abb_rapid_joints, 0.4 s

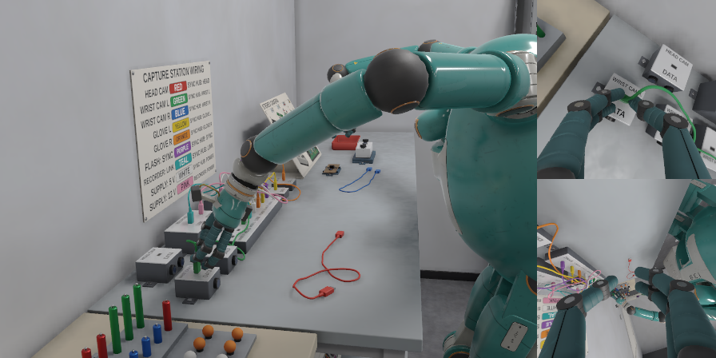R joints 67 91 -64 92 -33 77 16, 414 -309 1004, -12 74 -67, -97 7 25, 23, tips 0 -21 145, 12 19 147, -12 19 147. L joints 86 78 -96 93 -113 39 -10, 597 397 877, 54 5 -84, 42 -88 22, 11, tips 0 12 145, 12 -11 147, -12 -22 146. Torso joints 474. Base. Camera 201 1360 1275, 25 -94 -24, -97 -25 -3
T_ROB_R: MoveAbsJ [67.3,91.1,-64.4,91.8,-33.3,76.8,16.0], vmax, fine, tool0;
T_ROB_R: g_MoveTo 22.7;
T_ROB_R: Set_thumb [0.0,-20.6,145.5];
T_ROB_R: Set_index [11.5,19.3,146.8];
T_ROB_R: Set_middle [-11.5,19.2,146.7];
T_ROB_L: MoveAbsJ [85.8,77.6,-96.4,92.5,-113.2,38.8,-10.2], vmax, fine, tool0;
T_ROB_L: g_MoveTo 11.1;
T_ROB_L: Set_thumb [0.0,11.7,145.2];
T_ROB_L: Set_index [11.5,-10.5,146.9];
T_ROB_L: Set_middle [-11.5,-22.5,146.3];
Set_torso [473.6];
Set_base [0.0,0.0,0.0];

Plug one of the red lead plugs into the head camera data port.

T_ROB_R: MoveAbsJ [67.3,91.2,-64.4,91.8,-33.3,76.8,16.0], vmax, fine, tool0;
T_ROB_R: g_MoveTo 22.6;
T_ROB_R: Set_thumb [0.0,-19.9,144.8];
T_ROB_R: Set_index [11.5,19.1,146.8];
T_ROB_R: Set_middle [-11.5,19.5,146.8];
T_ROB_L: MoveAbsJ [85.6,78.7,-95.9,92.0,-109.1,37.1,-13.3], vmax, fine, tool0;
T_ROB_L: g_MoveTo 8.4;
T_ROB_L: Set_thumb [0.0,10.8,143.8];
T_ROB_L: Set_index [11.5,-7.0,145.9];
T_ROB_L: Set_middle [-11.5,-22.6,146.2];
